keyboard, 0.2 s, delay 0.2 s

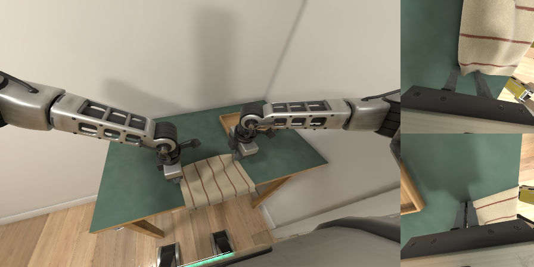R 144 454 287, 1 100 0, 27 0 -96, 5. L -87 459 213, 0 100 0, 26 0 -97, 35. Base. Head -12 48. Camera 473, 0 74 67, 100 0 0

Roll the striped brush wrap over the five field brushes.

L> x31
